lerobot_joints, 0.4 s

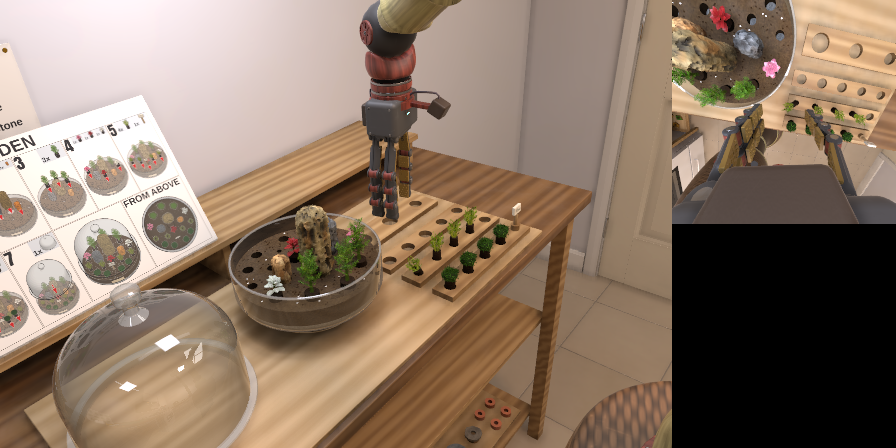R joints 39 12 26 85 1 57 -33, 490 -369 197, 0 1 -100, -12 -99 -1, 68. Torso joints 247. Camera 223 422 644, 38 -77 -51, -92 -39 -9
{"j1.pos": 39.1, "j2.pos": 12.0, "j3.pos": 26.2, "j4.pos": 84.7, "j5.pos": 0.8, "j6.pos": 57.2, "j7.pos": -32.5, "grip.pos": 51, "t1.pos": 246.8}

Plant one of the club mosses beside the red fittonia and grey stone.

{"j1.pos": 41.4, "j2.pos": 13.2, "j3.pos": 30.2, "j4.pos": 87.5, "j5.pos": 0.1, "j6.pos": 49.3, "j7.pos": -33.7, "grip.pos": 51, "t1.pos": 246.8}
